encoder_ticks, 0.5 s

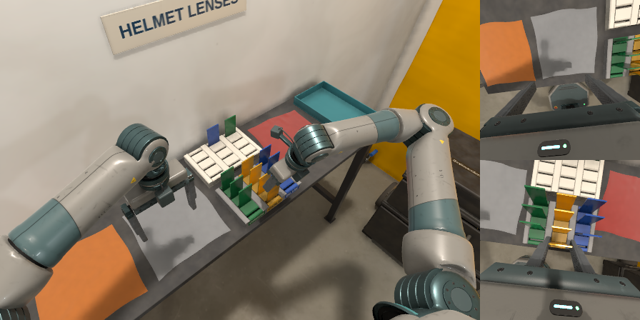R joints 103 60 -87 132 -94 91 -107, 525 -282 119, 34 0 -94, 0 -100 0, 50. L joints 109 20 -87 94 -72 98 -104, 577 41 188, 0 0 -100, 0 -100 0, 128. Torso joints 563. Base. Camera 195 137 829, 50 -42 -76, -64 -77 1
3225,2726,1063,3554,974,3079,828,50,3287,2277,1055,3120,1232,3160,861,128,563,0,0,2048

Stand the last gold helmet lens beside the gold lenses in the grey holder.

3213,2727,1059,3559,960,3072,832,47,3286,2277,1055,3120,1232,3160,861,128,563,0,0,2048
